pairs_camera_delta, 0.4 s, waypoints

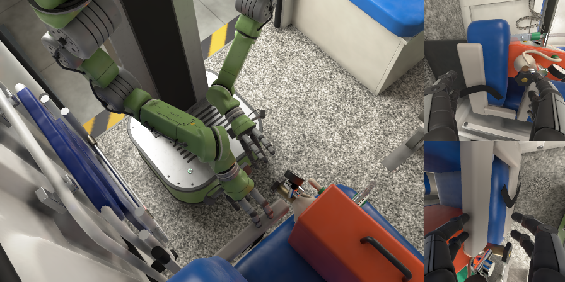R 102 180 1117, 41 69 60, -54 -35 76, 74, tips 19 -51 147, 18 38 147, -18 38 147, -18 -58 146. L 160 55 1314, 53 83 -18, 1 -22 -98, 126, tips 19 74 146, 18 -74 146, -18 -74 147, -18 74 146. Camera 1740, -9 -41 -91

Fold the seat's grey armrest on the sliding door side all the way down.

R: position x=-2 y=+0 z=+12 rotation rx=+2.1 ry=-2.7 rz=+0.2 grip=+9 thumb thumb_x=+0 thumb_y=+0 thumb_z=+1 index index_x=+0 index_y=+10 index_z=+1 middle middle_x=+0 middle_y=+10 middle_z=+1 ring ring_x=+0 ring_y=+9 ring_z=+2 | L: position x=+0 y=+1 z=+0 rotation rx=+0.1 ry=-0.1 rz=+0.0 thumb thumb_x=+0 thumb_y=+0 thumb_z=+0 index index_x=+0 index_y=+0 index_z=+0 middle middle_x=+0 middle_y=+0 middle_z=+0 ring ring_x=+0 ring_y=+0 ring_z=+1
